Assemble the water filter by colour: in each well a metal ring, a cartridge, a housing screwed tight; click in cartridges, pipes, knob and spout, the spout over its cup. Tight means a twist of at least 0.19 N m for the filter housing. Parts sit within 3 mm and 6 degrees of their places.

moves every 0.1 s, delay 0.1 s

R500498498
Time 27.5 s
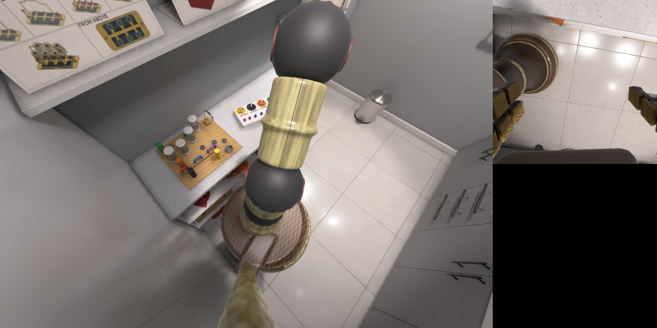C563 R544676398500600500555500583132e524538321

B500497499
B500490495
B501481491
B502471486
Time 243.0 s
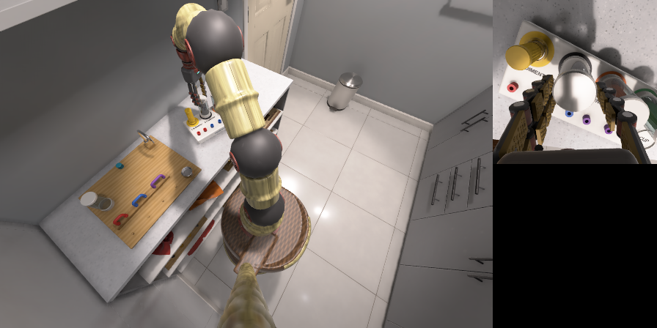C563 R442659429501600499548500588056e486549344

R499500501501558500500
R499500501502558500500
R499500501502559499500
R499500501501559499500
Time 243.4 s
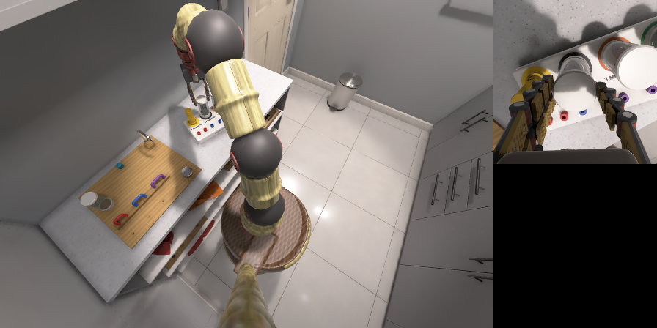C563 R442659429500600499597501525056e486549344

R499500501501558499500
R500500501501558499500
R500500501501558499500
R500500501501558498500
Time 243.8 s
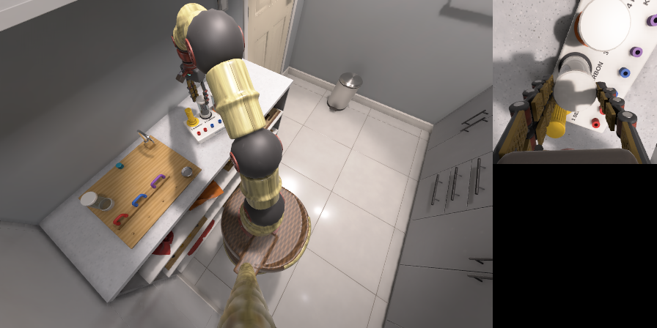C563 R442659429499600500584501446056e487549344

R501500501500559498500
R501499501500559499500
R501499501500558499500
R501499500500558500500
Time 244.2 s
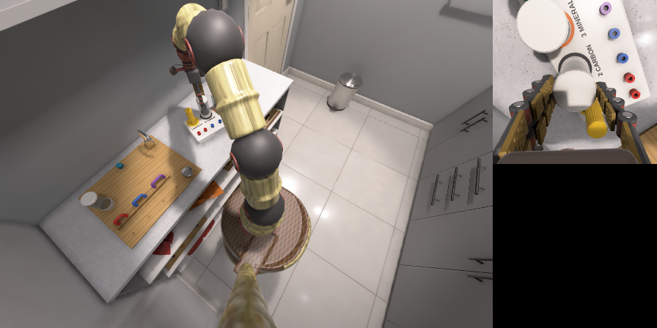C563 R442659429500600500517501401056e487549343

R501499500500558500500
R501499500500559500500
R501499499500549500511
R501499499500533500500
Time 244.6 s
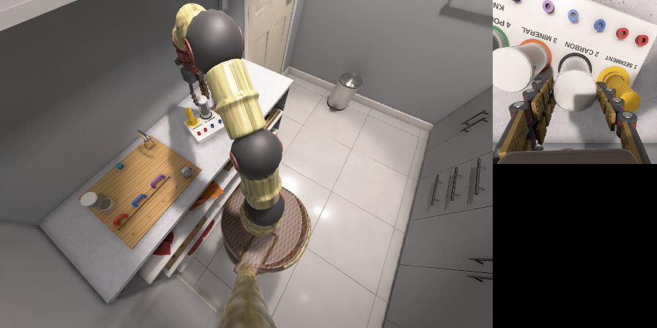C563 R442659429500600500440500420056e487549343

R501499499500517500500
R501499499500507500500
hold
hold
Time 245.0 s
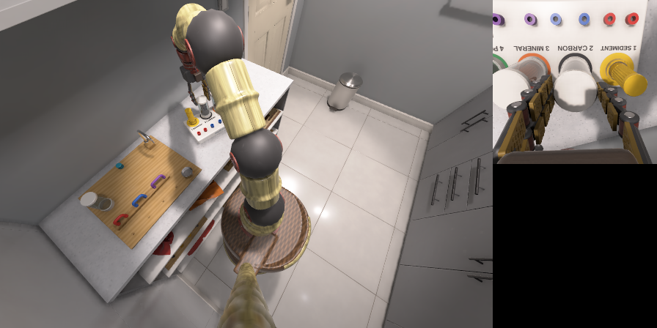C563 R442659429500600500423500436062e487549343

hold
hold
hold
hold
R500498499500492500500
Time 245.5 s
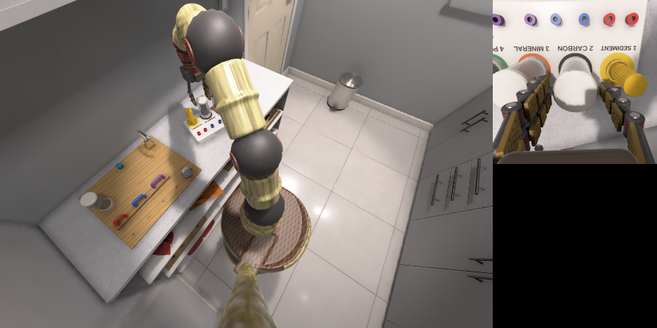C563 R442659429500600500424500436067e487549343

R500498498500482500500
R500498498500467500500
R500498498500455500500
R501498499500448500500
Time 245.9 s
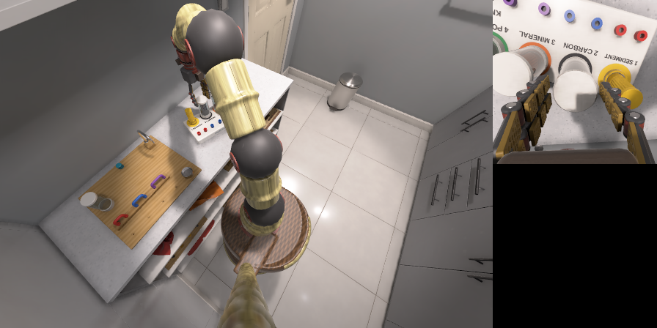C563 R442659429500600500449500414067e487549343

R501498499500447500500
R501498499500447500500
R500498498500446500500
R500498498500446500500
